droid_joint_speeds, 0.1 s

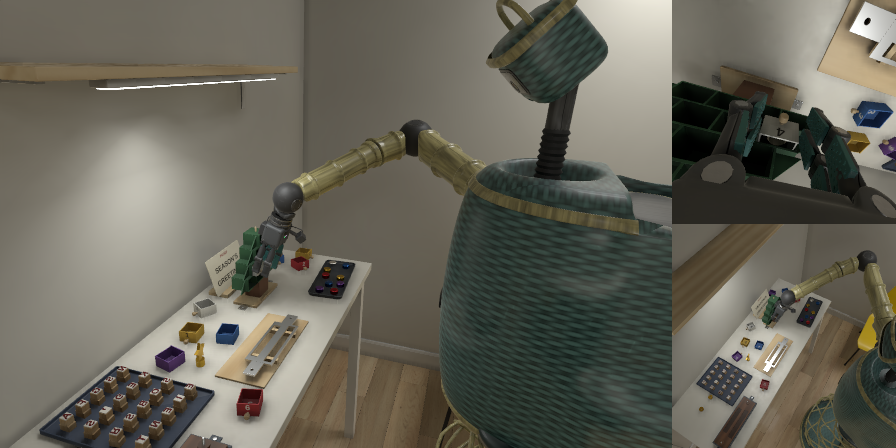R joints 110 50 61 114 -100 -63 61, 747 -211 140, 31 3 -95, -10 100 0, 52. Torso joints 663. Base. Camera 106 846 722, 35 -87 -34, -92 -38 3

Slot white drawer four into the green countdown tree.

[0.00, 0.00, 0.00, 0.00, 0.00, 0.00, 0.00, 0.45, 0.000, 0.000, 0.000, 0.00]
